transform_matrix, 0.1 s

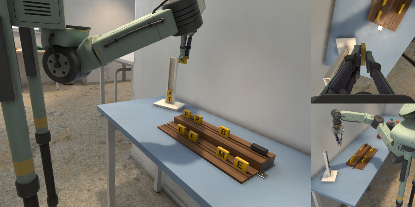R 703 159 1061, 0 0 -100, -83 -56 0, 9. Base. Camera 248 -659 1127, 36 88 -32, 93 -36 6
matrix: 0.565 -0.825 -0.002 0.703 -0.825 -0.565 -0.002 0.159 0.001 0.003 -1.000 1.061; gripper: 0.009
base: 0.000 0.000 0.000

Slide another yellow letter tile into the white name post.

matrix: 0.593 -0.805 0.000 0.711 -0.805 -0.593 -0.001 0.206 0.001 0.000 -1.000 1.080; gripper: 0.000
